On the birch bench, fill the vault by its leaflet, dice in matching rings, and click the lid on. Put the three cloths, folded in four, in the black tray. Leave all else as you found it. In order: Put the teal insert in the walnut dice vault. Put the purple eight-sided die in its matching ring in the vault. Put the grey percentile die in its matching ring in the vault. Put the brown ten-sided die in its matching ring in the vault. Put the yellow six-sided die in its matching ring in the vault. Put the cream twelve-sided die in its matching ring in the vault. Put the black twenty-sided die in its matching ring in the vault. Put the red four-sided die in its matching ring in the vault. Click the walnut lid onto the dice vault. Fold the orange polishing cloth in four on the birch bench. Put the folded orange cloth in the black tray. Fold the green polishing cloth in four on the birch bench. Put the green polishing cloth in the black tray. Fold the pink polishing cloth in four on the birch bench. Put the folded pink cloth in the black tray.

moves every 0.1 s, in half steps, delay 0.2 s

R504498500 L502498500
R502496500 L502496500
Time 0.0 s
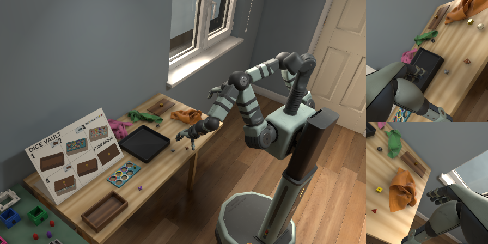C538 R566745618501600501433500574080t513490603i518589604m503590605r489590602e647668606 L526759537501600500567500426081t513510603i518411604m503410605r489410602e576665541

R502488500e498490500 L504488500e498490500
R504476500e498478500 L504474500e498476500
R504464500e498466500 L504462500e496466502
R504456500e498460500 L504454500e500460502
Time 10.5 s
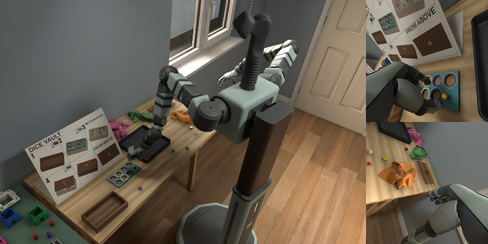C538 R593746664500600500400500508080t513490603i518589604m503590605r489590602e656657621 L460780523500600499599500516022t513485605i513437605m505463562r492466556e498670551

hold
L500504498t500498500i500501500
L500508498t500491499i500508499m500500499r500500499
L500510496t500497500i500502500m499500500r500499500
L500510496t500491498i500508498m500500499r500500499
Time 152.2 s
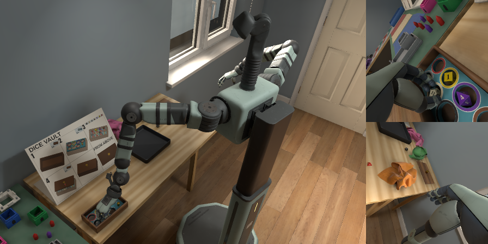C538 R593746664500600500400500508080t513490603i518589604m503590605r489590602e656657621 L436792448500600500563500578019t513478605i520448605m505447605r491464548e465679488

Lt500499500r501502505
Lm501499500r501501504
hold
Lr500500502
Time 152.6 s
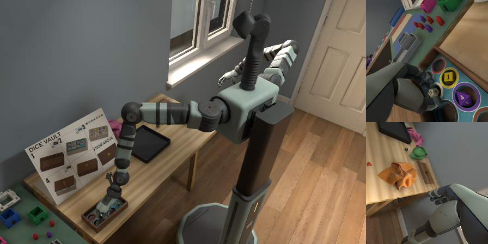C538 R592746664500600500400500508080t513490603i518589604m503590605r489590602e656657621 L436792448500600500563500578024t513480605i520443605m505443605r491466553e465679488

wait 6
L502500500
hold
hold
L502488500
L502476500
L502464500
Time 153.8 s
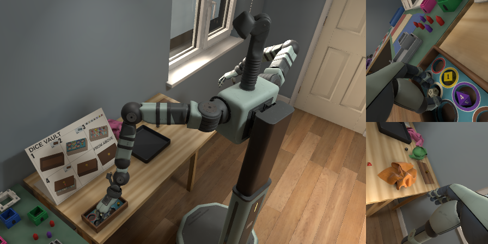C538 R593746664500600500400500508080t513490603i518589604m503590605r489590602e656657621 L436792448500600500563500578025t513479605i520442605m506442605r492466556e465679488

L502458498
L502464498
L502474498
hold
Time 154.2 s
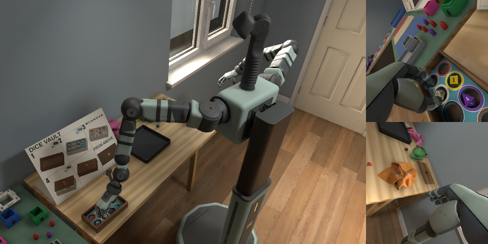C538 R592746664500600500400500508080t513490603i518589604m503590605r489590602e656657621 L436785448500600500563500578025t513479605i520442605m506442605r492466556e465672488

L500496498
hold
L500498500
L502498504t500501500i500498500m500499500
L507496520500506500500t500505500i500495500m500495500
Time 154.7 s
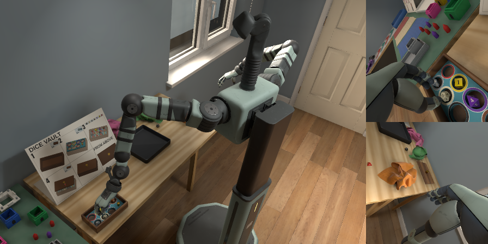C538 R592746664500600500400500508080t513490603i518589604m503590605r489590602e656657621 L436782448500600500563500578025t513479605i520442605m506442605r492466556e465669488

L512496542500512500500t500507500i500493500m500493500
L517494565500518500500
L521492581500524500500
L524492589500526500500
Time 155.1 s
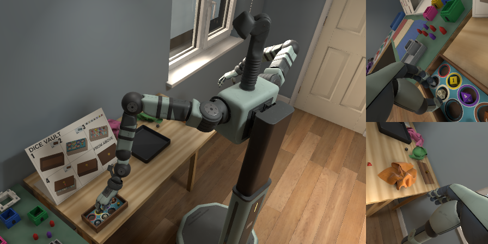C538 R592746663500600500400500508080t513490603i518589604m503590605r489590602e656657621 L437782452500600500566500575033t513483605i520438605m506438606r492466556e465668491

L526492589500526500500
L526492589500526500500
L524492589500526500500
L524492589500526500500
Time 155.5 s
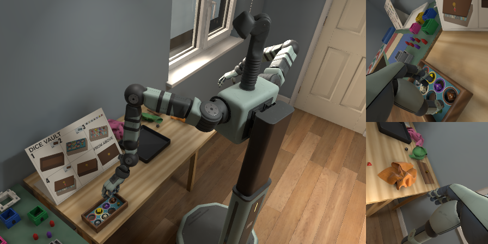C538 R593746664500600500400500508080t513490603i518589604m503590605r489590602e656657621 L442780471500600500578500562039t513486605i520435605m506435606r492466556e467665501

L524492589500526500500
L524492587500526500500
L522492587500526500500
L524492587500524500500
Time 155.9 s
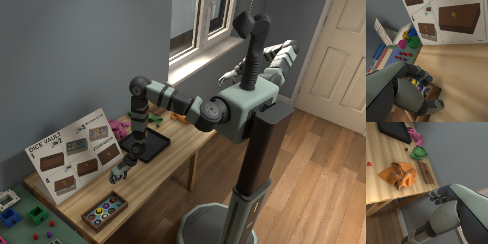C538 R593746664500600500400500508080t513490603i518589604m503590605r489590602e656657621 L447778490500600500589500546039t513486605i520435605m506435606r492466556e470663514

L524492589500524500500
L524492589500526500500
L522492589500526500500
L522492587500526500500
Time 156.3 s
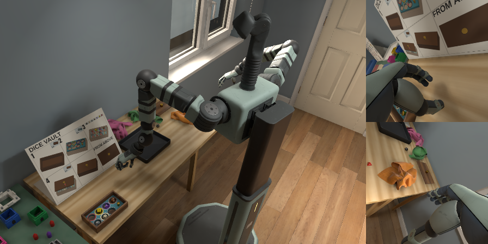C538 R593746664500600500400500508080t513490603i518589604m503590605r489590602e656657621 L451777509500600500596500529039t513486605i520435605m506435606r492466556e476662525

L522492587502526500500
L524492587502526500500
L524492589500526500500
L522492589500526500500
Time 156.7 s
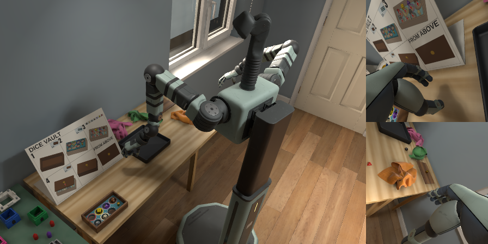C538 R593746664500600500400500508080t513490603i518589604m503590605r489590602e656657621 L456775528500600500600500510039t513486605i520435605m506435606r492466556e483660535

L524492587500526500500
L526496587500524500500
L530500585500524500500
L530504585500524500500
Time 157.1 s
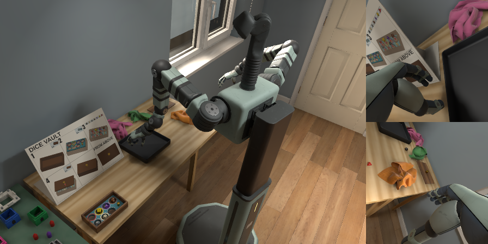C538 R593746664500600500400500508080t513490603i518589604m503590605r489590602e656657621 L461774548500600499600500490039t513486605i520435605m506435606r492466556e491658542

L532504585502526500500
L532504585502526498500
L532504585500524500500
L532504585500524500500
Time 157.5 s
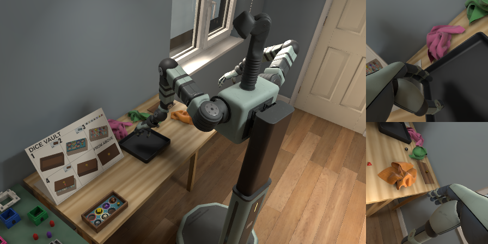C538 R593746664500600500400500508080t513490603i518589604m503590605r489590602e656657621 L468774566500600499596500472039t513486605i520435605m506435606r492466556e498659548

L532504585500524500500e513520513
L532504585502524500500e504526510
L530506583502524500500e498530506
L532506585500524500500e504530508
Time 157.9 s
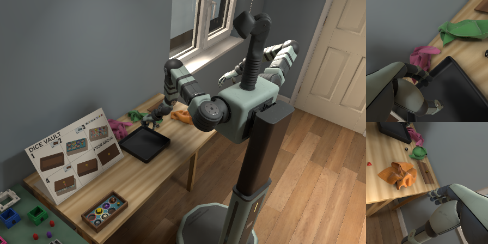C538 R593746664500600500400500508080t513490603i518589604m503590605r489590602e656657621 L474775585500600499590500455039t513486605i520435605m506435606r492466556e503662552

L529508581500522500500e507540512
L529524575500518500500e510552512
L523540563502512500500e513570513
L514544543502506500500e508570508
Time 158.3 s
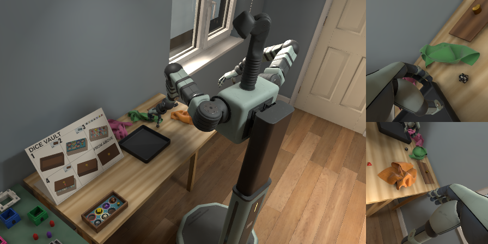C538 R593746664500600500400500508080t513490603i518589604m503590605r489590602e656657621 L481777604500600499581500441039t513486605i520435605m506435606r492466556e503668554

L509536524e508556504
L502520508
hold
hold
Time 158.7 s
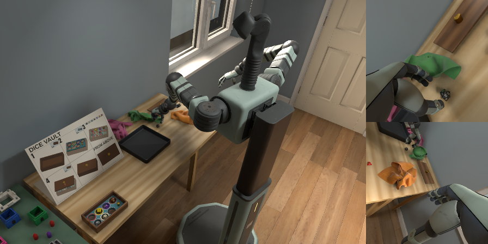C538 R593746664500600500400500508080t513490603i518589604m503590605r489590602e656657620 L484786614500600499577500436039t513486605i520435605m506435606r492466556e505682556

hold
L500498498
hold
L500502496
L500506496
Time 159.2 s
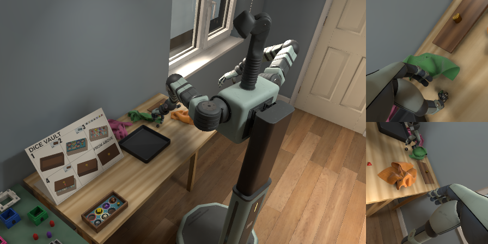C538 R593746664500600500400500508080t513490603i518589604m503590605r489590602e656657621 L485786615500600500577500436039t513486605i520435605m506435606r492466556e506683556

L502508496
L502510494
L502510494
L500510496
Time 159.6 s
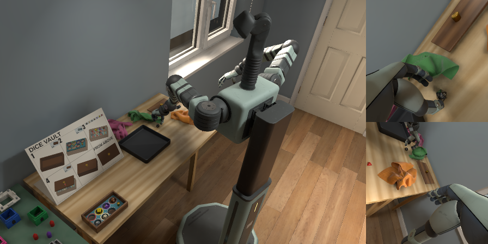C538 R593746664500600500400500508080t513490603i518589604m503590605r489590602e656657621 L485788614500600500577500436039t513486605i520435605m506435606r492466556e506684556

L500510496
L502510496
L502508496
L500508496
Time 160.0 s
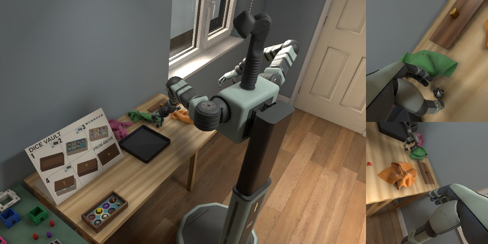C538 R593746664500600500400500508080t513490603i518589604m503590605r489590602e656657621 L485791614500600500577500436039t513486605i520435605m506435606r492466556e506686556

L500510498
L500510498
L500508498
L500506496
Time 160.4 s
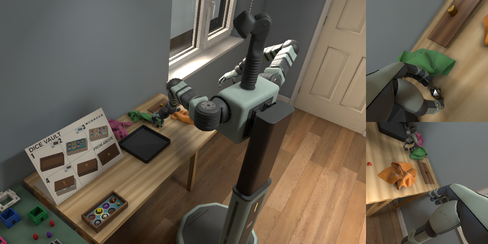C538 R593746664500600500400500508080t513490603i518589604m503590605r489590602e656657621 L485793614500600500577500436039t513486605i520435605m506435606r492466556e507688556

L502504496
L500502496
L500502498
L500504498
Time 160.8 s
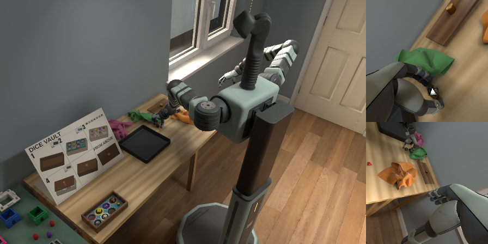C538 R593746664500600500400500508080t513490603i518589604m503590605r489590602e656657621 L485794614500600500577500436039t513486605i520435605m506435606r492466556e507690556

hold
L500502496
L500502496
L500504496
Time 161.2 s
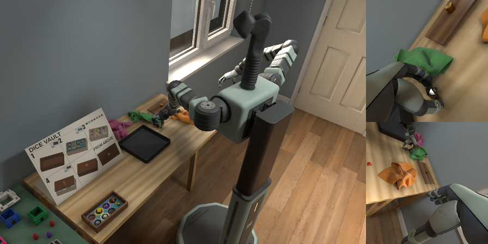C538 R593746664500600500400500508080t513490603i518589604m503590605r489590602e656657621 L485795614500600500577500436039t513486605i520435605m506435606r492466556e507691556

L500504498
L500504498
L500498496
hold
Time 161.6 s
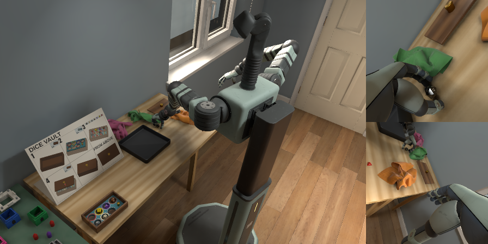C538 R593746664500600500400500508080t513490603i518589604m503590605r489590602e656657621 L485796614500600500577500436039t512487605i520435605m506435606r492466556e508692556

hold
hold
hold
hold
L500496498t500497500i500502500m500503500
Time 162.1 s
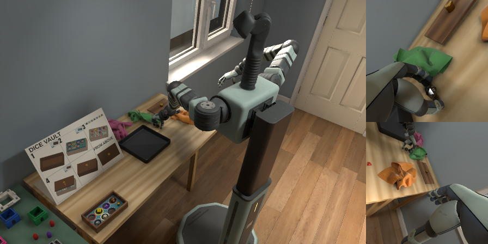C538 R593746664500600500400500508080t513490603i518589604m503590605r489590602e656657621 L485796614500600500577500436039t512487605i520435605m506435605r492466556e507692556

L500494498t500494500i500505500m500505500
Lt500494500m500505500
L502496496t500495500i500505500m500506500
Lt500495500i500505500m500506500
Lt500496500i500505500m500506500
